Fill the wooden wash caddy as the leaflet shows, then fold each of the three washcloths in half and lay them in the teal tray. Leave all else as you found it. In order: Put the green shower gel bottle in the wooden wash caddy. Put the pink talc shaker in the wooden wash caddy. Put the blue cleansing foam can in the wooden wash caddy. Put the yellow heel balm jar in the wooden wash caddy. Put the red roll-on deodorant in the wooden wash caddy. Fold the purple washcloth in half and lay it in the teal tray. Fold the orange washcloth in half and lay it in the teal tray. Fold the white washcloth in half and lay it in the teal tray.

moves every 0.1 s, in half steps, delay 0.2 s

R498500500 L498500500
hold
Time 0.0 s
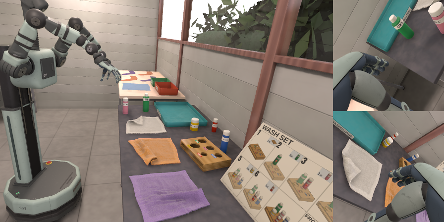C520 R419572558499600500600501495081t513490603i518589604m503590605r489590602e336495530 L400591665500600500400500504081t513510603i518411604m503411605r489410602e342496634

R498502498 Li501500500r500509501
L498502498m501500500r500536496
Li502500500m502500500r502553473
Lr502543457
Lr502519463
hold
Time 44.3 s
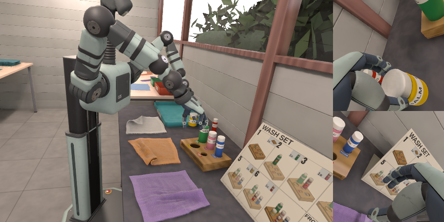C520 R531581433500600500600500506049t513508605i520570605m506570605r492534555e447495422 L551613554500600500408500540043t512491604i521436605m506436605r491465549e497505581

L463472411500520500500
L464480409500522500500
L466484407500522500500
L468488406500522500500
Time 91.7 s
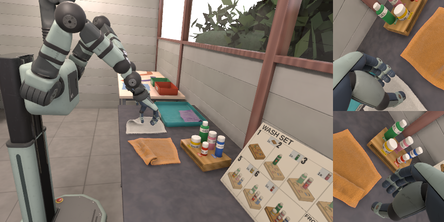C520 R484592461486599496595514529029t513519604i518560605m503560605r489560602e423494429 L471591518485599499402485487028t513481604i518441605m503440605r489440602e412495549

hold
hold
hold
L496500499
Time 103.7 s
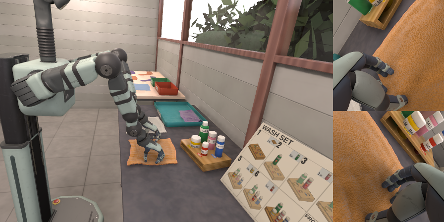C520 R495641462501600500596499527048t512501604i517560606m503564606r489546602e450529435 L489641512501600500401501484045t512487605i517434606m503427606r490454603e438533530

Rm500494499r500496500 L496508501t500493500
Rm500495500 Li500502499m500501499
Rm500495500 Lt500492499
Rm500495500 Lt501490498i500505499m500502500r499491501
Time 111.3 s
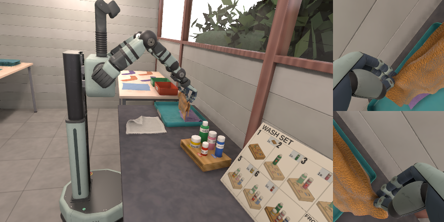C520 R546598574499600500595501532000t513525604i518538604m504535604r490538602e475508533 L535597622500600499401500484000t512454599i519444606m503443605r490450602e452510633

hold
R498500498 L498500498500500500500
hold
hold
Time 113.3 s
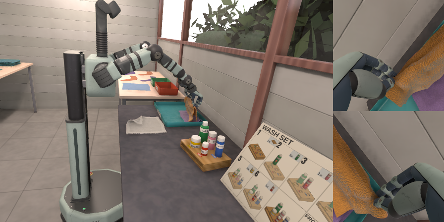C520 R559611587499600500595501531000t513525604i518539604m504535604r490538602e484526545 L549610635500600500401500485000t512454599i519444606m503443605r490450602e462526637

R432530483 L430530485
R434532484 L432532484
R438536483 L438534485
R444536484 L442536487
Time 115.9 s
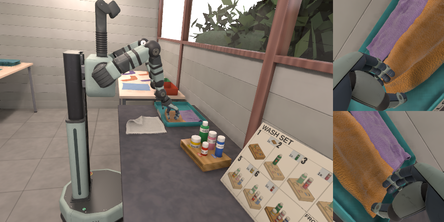C520 R519630577499600499595501531030t512518605i517561605m503560605r489559602e480518544 L509629626500600500401500485032t513484605i518440605m504439606r489438602e458519639

R499408453496502511500 L493406473498500511500r500502500e448440494
R499410451498502511500 L493406473498500513500
R500416455498500511500 L494412477500500510500
R500424459496500509500 L494424479500502510500
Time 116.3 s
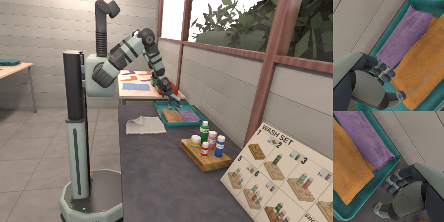C520 R519608568492600497595508530028t512519604i518560606m503560605r489560602e468500529 L508607621492600499401492485028t513481604i518441605m504440605r489439602e444502636

R500442469497500507500 L495444483
R501464482499500504500 L496464491499500504500
R500484492498500502500 L499482496
hold
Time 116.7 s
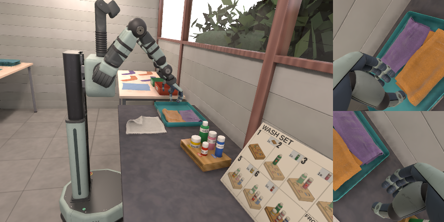C520 R519593560486599496594514530028t512519604i518560606m503560605r489560602e461494520 L506592617486599498402486486028t513481604i518441605m504440605r489439602e437496634

L498502500
hold
hold
hold
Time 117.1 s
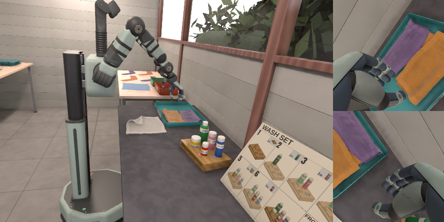C520 R520592560485599495594515530028t512519604i518560606m503560605r489560602e461494520 L507591616485599498402485485028t513481604i518441605m504440605r489439602e437496634

hold
R498502498
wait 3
B497499500
B488498500
B475496500
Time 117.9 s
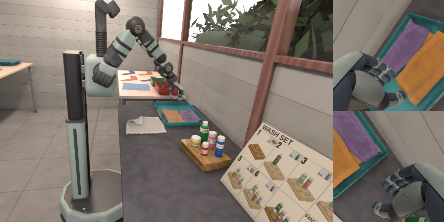C520 R519592559485599495594515530028t512519604i518560606m503560605r489560602e460494520 L507591616485599498402485485028t513481604i518441605m504440605r489439602e437496634

B463493500
B453491500
B445490500
B440490500
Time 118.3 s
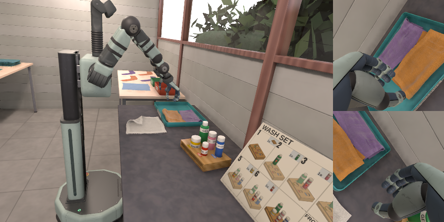C520 R511592556485599495594516530028t512519604i518560606m503560605r489560602e451494516 L498591613485599498402485485028t513481604i518441605m504440605r489439602e428496630

B439489500
B439489500
B443490500
B449491500
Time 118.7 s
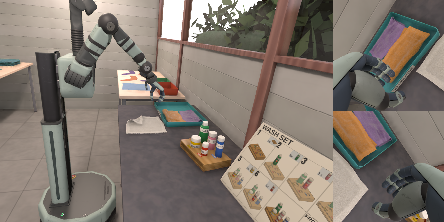C520 R487592545485599495594515530028t512519604i518560606m503560605r489560602e428494506 L474591602485599498402485485028t513481604i518441605m504440605r489439602e404496620

B457493500
B468495500
B481496500
B493498500
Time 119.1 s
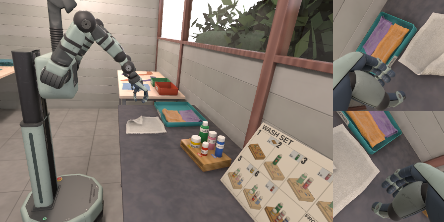C520 R465592535486599495594515530028t512519604i518560606m503560605r489560602e407494497 L452591592485599498402485485028t513481604i518441605m504440605r489439602e383496610

hold
hold
hold
hold
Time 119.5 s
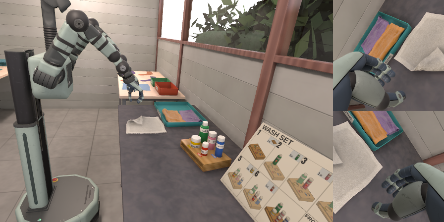C520 R462592533485599495594515530028t512519604i518560606m503560605r489560602e402494495 L449591591485599498402485485028t513481604i518441605m504440605r489439602e379496608

hold
hold
hold
R511518506502498498500t500502500i500497500m500498500r500498500 L506518491500502498500i500501500m500503499r500503500
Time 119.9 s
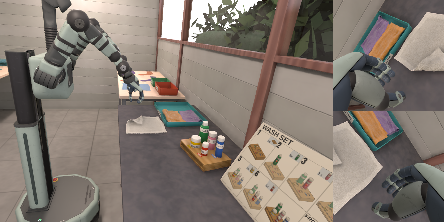C520 R461592534485599495594515530028t512519604i518560606m503560605r489560602e402494495 L448591591485599498402485485028t513481604i518441605m504440605r489439602e379496608

R527536513501494496500t500504500i500494500m500495500r500495500 L512536479499506496500t499497500i500504500m500506499r500506500
R547556522503490495500t500504500i500493500m500495500 L524556467501510494500i500504500m500505500
R560570527505490493500t500504500i500493499m500495500r500495500 L533570459500512492500t500497500i500504500m500504500r500506500
R565578530504488491500t500504500i500493499m500495500r500495500 L536578454500514490500t500497500i500504500m500504500r500506500
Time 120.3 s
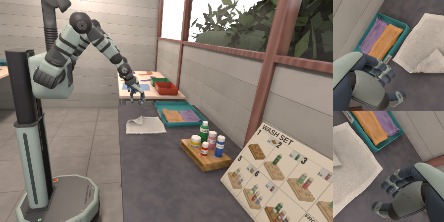C520 R464595535487599495594514532024t512521604i518557606m503558605r489558602e406496496 L450594589486599498402486487025t513480604i518442605m504443605r489442603e382498607

R563576531504488491500i500494500m500495500r500495500 L535578457500514490500t500497500i500504500m500505500r500506500
R561574529504488491500t500504500m500495500r500495500 L533578457500512490500t500497500i500505500m500504500r500506500
R561574529504488491500t500504500i500495500m500495500r500495500 L533578457499512492500t500497500i500505500m500504500r500506500
R561576529504488491500t500504500i500494500m500495500r500495500 L531578459499512492500t500496500i500505500m500505500r500506499
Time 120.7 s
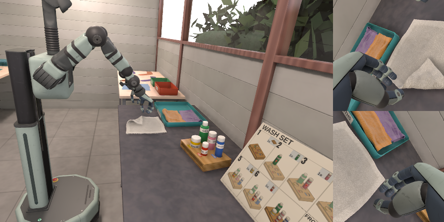C520 R480613542493600497591507541011t513526604i518548605m503550605r489551602e423514503 L459613578493600500400493498015t513476604i518448605m504449605r489451603e397512600

R554576526503490493500t500504500m500495500r500495500 L526576465500510492500i500505500
R538572519503494493500t500504500m500495500r500495500 L516570475501508494500t500496500i500505500m500505500
R523568512501496496500t500504500 L508562486499504496500t500496500i500505500m500504500r500501500e527558501
R509554506502498498500t500505500 L503548493t500496500e520550519
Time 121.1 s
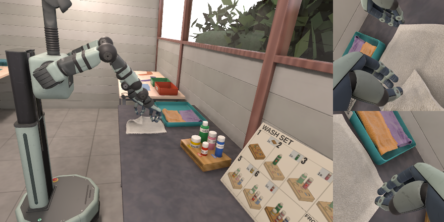C520 R493630548498600499587502548000t513530604i518542605m503544606r489544602e432532508 L466629570499600500400499507006t513472604i518454606m504455605r489457602e405526594

R501538504t500505500 L500534500t500496500e513536514
R498520500t500504499i500497499m500499499 L498518502t500496500
R498506498t501508497i499494498m500498499 Lt500496500
Rt501503499i499497499m500499500 L498502498t500496500i500504499m500503500r500503500
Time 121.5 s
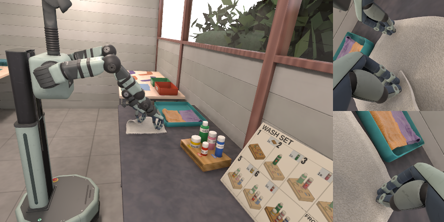C520 R495640549500600500587500550000t512534605i518543606m503542605r489542602e434540509 L467638569500600500400500507000t513468604i518458606m504458605r489458602e408534597

Rt501503499m500499500 Lt500495500m500504500r500504500
Ri500497499 Lt500494500
Lt500493500i500504499
R498502500 Lt501493498m500502499
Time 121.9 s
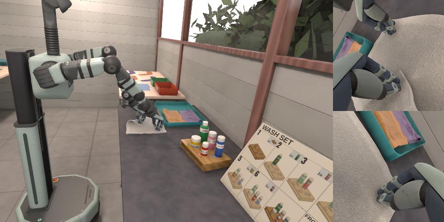C520 R495641549500600500587500550000t512534605i517542606m503541605r489542602e434540509 L467639569500600500400500507000t513466605i518458605m503460606r489460602e409534596

R498504500 L498504500t501486496i499509497m500505498
R498506500 L498506500t502481493i498512495m501506497
R498506500t501509496i499492497m501496498r500496500 L498506500t502481493
Rt502514494i499490496m501495498 L498504500
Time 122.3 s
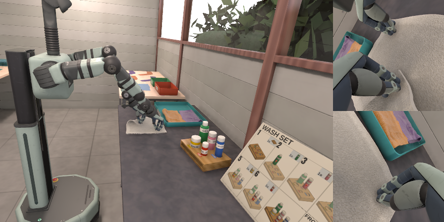C520 R495641549500600500587500549000t512534605i518542605m503541605r489542602e434541509 L467639569500600500400500507000t512465606i519459605m503461606r489462602e409534596

Lt502484494
hold
Rm500496498
hold
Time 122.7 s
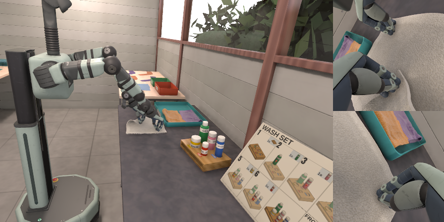C520 R495642549500600500587500549000t512537603i519540605m504539605r489538602e434541509 L467640569500600500400500507000t512461605i519460605m504462605r489462602e409535596

R498504500
L498504500
R498506498
L498504500
L498504500
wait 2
L496504501
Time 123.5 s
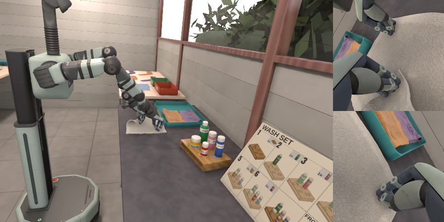C520 R495642549500600500587500550000t512537603i519539605m503539605r489538602e434541509 L467640569500600500400500507000t512461605i519460605m504462605r489462602e409535596

L489504506
L482504512
L477506517
R498506498 L475506519
L475506519
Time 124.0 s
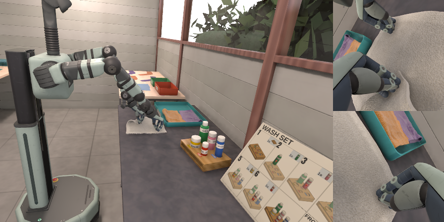C520 R495642549500600500587500550000t512537603i519539605m503539605r489538602e434541509 L465640570500600500400500508000t512461605i519459605m504462605r489462602e409534597

L475506519
L475506517
L473506517
L473506519
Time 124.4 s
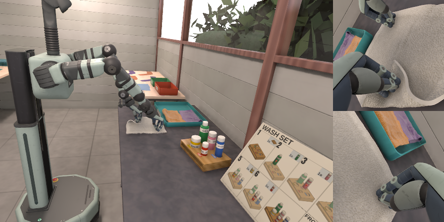C520 R495642549500600500587500550000t512537603i519539605m503539604r489538602e434541509 L460640574500600500400500507000t512461605i519459605m504462605r489462602e408532600

L473506519
L475506519
L475506517
L475506519
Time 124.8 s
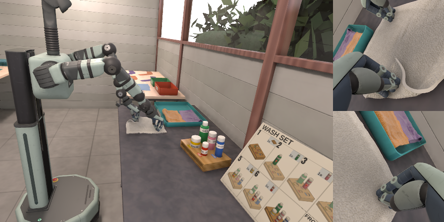C520 R495642549500600500587500550000t512537603i519539605m503539604r489538602e434541509 L455640577500600500400500507000t512460605i519459605m504462605r489462602e407530603

L475506519500502500500
L475506517
L475506517
L473506517
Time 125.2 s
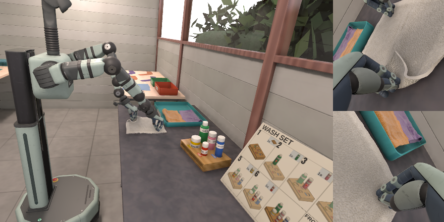C520 R495642549500600500587500550000t512537603i519539605m503539604r489538602e434541509 L450640581501600499400501508000t512461605i519459605m504462605r489462602e406529606

L475506517
L480502514
L484502511
L491502506
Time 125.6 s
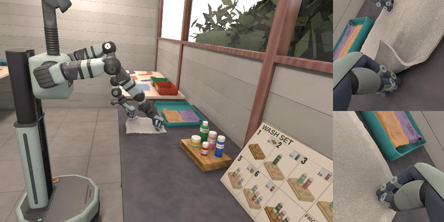C520 R495642549500600500587500550000t512537603i519539605m503539604r489538602e434541509 L446641584500600500400500508000t512461605i519459605m504462605r489462602e405528608

L496502503
hold
hold
hold
hold
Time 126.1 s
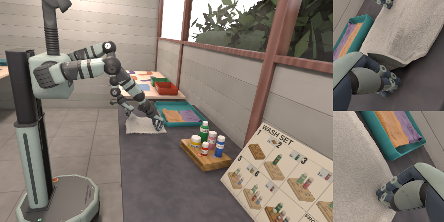C520 R495642549500600500587500550000t512537603i519539605m503539604r489538602e434541509 L444641585500600500400500508000t512461605i519459605m504462605r489462602e405528609

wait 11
R498492498t502510496i498494497m500499499r500502501 L487498509t502487495i498509496m500503498r500498501
R496474499t501496500i500506501m499511502r498514503 L475494517t501503500i500496500m499491501r499487503
R495460497t501476502i500524503m500527502r498529502 L466490523t500524501i500478502m499471502r499472502
R493450497t502468501i501533501m499531501r500533500 L462486524t500534500i498467500m499466501r498466500
R484444493498502500500i500529499m501520499r502523498 L464472525t500531499i498474499m500476499r501477498
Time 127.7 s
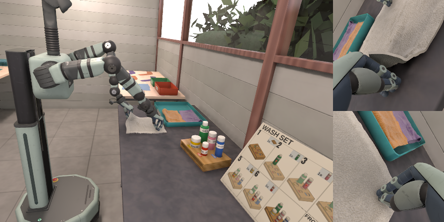C520 R495640549500600500587500550000t511536603i518540605m503541605r489542603e434539509 L442640587500600500400500508000t513461605i520458605m504461605r489458603e404527611

R473440489498504502500i499517497m501513498 L468456522i498485498m500487498
R458440482499508504500r501504498 L477438517r502496498
R446438476497510507500 L485424509500498502500t500503500
R440438473495510507500 L498418502501496504500
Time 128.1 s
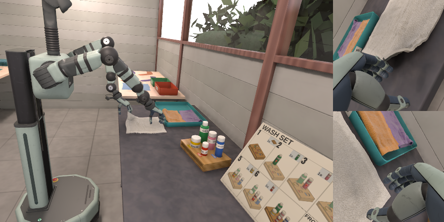C520 R491626547499600500588501548055t513505604i518573606m503573605r489574603e429524506 L434632593500600500400500508055t513495604i518427605m504427605r489426603e397516617

R440440473495510507500 L510420498501492506500
R442442472497510507500 L522424496501488508500
R442440474497510507500 L531424494502486510500
R440440475497510507500 L537426489500484510500
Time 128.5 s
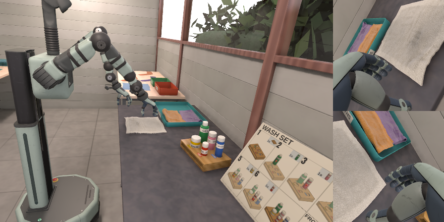C520 R478612542494600497591507541059t513504604i518575606m503575605r489575602e419509502 L435615593497600500400497504059t513497605i518425605m504425605r490424602e385502613

R442442474497510507500 L537430489500484510500
R446448476495510507500 L533438492500486510500
R455456480497508507500 L527450493500488508500
R467468486497506505500 L520464496499490506500
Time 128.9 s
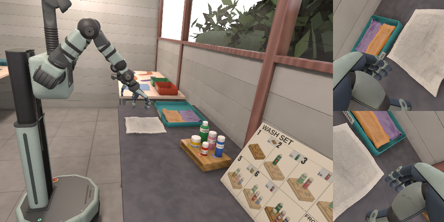C520 R466599536489599496594512533059t513504604i518575606m503575605r489575602e407497497 L443598591489599499401489492059t513497605i518425605m504425605r490424602e378496607

R478480492 L513476495501494504500
R489492496 L506490497
hold
hold
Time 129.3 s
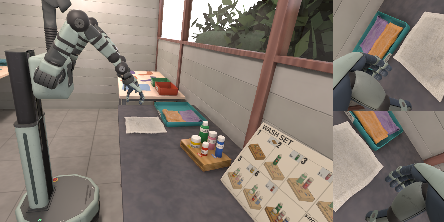C520 R460593534486599495594515530059t513504604i518575606m503575605r489575602e401493495 L447591590485599498402485486059t513497605i518425605m504425605r490424602e377495606

hold
hold
R507522505502502498500 L508522500500500498500
R520544510503502495500 L522546500501498496500
R533570514503500493500 L537572501501498494500
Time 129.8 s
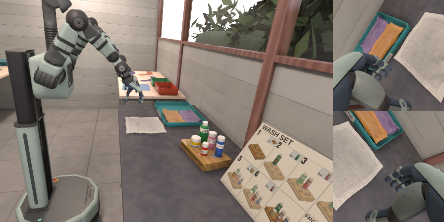C520 R460593533486599495594514530059t513504604i518575606m503575605r489575602e402494496 L447591590486599498402485486059t513497605i518425605m504425605r490424602e379496605

R542586516502500491500 L545588500500500490500
R545594520504502491500 L545596500500500490500
R543592520504502491500 L545596500502498489500
R540594519504500489500 L545594502502498487500
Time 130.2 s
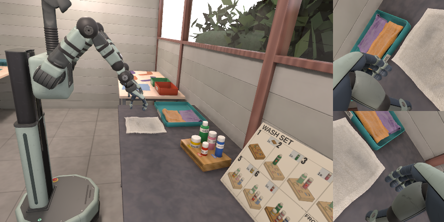C520 R466606536490599497595510529059t513504604i518575606m503575605r489575602e412502500 L454605590490599499402490485059t513497605i518425605m504425605r490424602e389503604

R540592519504500489500 L543592500500500490500
R531586514 L533588500500500492500
R520576508501502496500 L520580500
R507560505 L508560500
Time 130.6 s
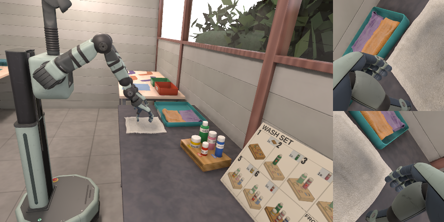C520 R476626540497600500596503529059t513504604i518575606m503575605r489575602e425518507 L465625591497600500401497485059t513497605i518425605m504425605r490424602e402520602

R500542502502500498500 L502540500500500498500
R498520500 L498522500
hold
hold
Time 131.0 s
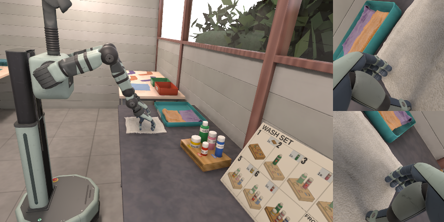C520 R479640542499600500596501528059t513504604i518575606m503575605r489575602e430530511 L468639591499600500401499485059t513497605i518425605m504425605r490424602e408532601

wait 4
R500500500
hold
hold
hold
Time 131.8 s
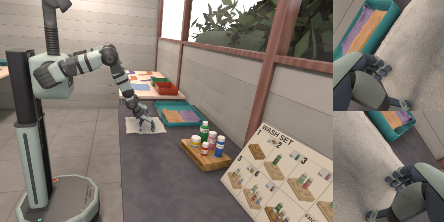C520 R479640542499600500596501528059t513504604i518575606m503575605r489575602e430530511 L468640591500600500401499485059t513497605i518425605m504425605r490424602e408533601

R498502500 L498502500
R498506500 L498506500
R498508500 L498508500
R498510498 L498508500
R498510498 L498510500
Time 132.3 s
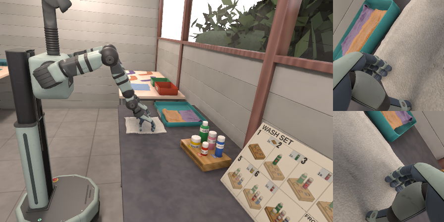C520 R479641542499600500596500528059t513504604i518575606m503575605r489575602e431531511 L468641591500600500401500485059t513497605i518425605m504425605r490424602e408533601

R498512500m500500501
Rt499500500i499500500
hold
R498512498 Li500499501
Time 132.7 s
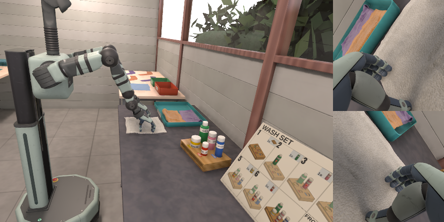C520 R479642542500600501596500528059t513503604i518574606m503575605r489575602e431532511 L468641591500600500401500485059t513497605i518426605m504425605r490424602e408534601

Rm501501501 Lm499499501
hold
R498510498t500505500i500498499m501496500r500496500 Lt500497500i500502500m500504501r500504500
Rt500506500i500496500m500495500r500495500 Lt500496500m500505500r500505500
Rt500507500i500495500r500495500 L498508500500498500500r500505500
Rt500502500i500494500m500495500r500495500 Lt500495500i500502500m500505500r500505500
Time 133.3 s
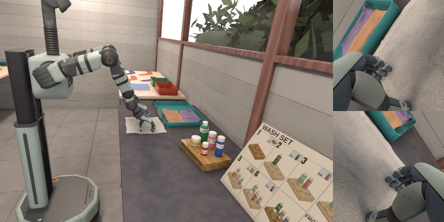C520 R479642542500600501596500528059t513503604i518574605m503574605r489575602e431532511 L468641591500600500401500485058t513497605i518426606m503425605r490425602e408534601

R496508499r500495500 L496508499500500502500i500503500m500505500r500505500
Ri500495500r500495500 Lt500495500r500505500
Ri500495500m500495500r500495500 L496510499t500495500m500505500r500505500
R493510497500500500500i500495500r500495500 Lt500495500i500503500r500505500
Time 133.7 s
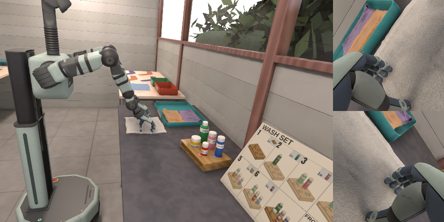C520 R480642542500600501596500528056t513503604i518569605m503573605r489568602e431532511 L468641591501600500401501484055t512495604i518427606m504427605r490432602e408534600

Ri500495500r500495500 Lt500495500m500505500r500505500
Ri500495500m500495500r500495500 L494508499i500503500m500501500r500505500
Ri500495500r500495500 Lt500495500i500504500r500505500
Ri500495500m500495500r500495500 L496510499t500494500r500504500
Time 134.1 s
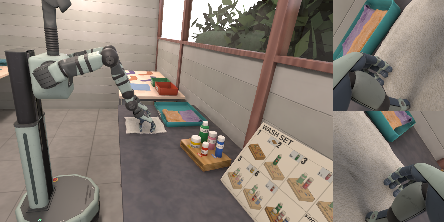C520 R480642542501600501596499528053t513503604i518566605m503572605r489561602e431532511 L468641591501600500401501484053t512494604i518428606m504428605r490439602e408534600

Ri500495500r500495500 Lm500501500r500504500
Ri500494500m500495500r500495500 Lr500504500
Ri500494500m500495500r500495500 Li500504500r500504500
Ri500493500m500495500r500495500 L496508499r500504500
